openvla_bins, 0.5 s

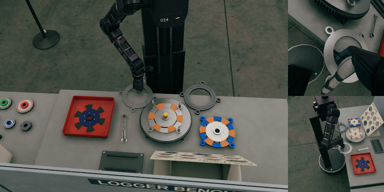R -7 -53 1662, 17 13 98, -9 99 -12, 55, tips 14 -21 99, 18 49 106, 3 45 104, -10 50 102, -18 32 46. Base. Camera 2170, -7 -58 -81

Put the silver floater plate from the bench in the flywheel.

128 128 128 128 127 127 200 128 128 128 128 128 128 130 130 128 128 128 128 128 128 128 128 128 128
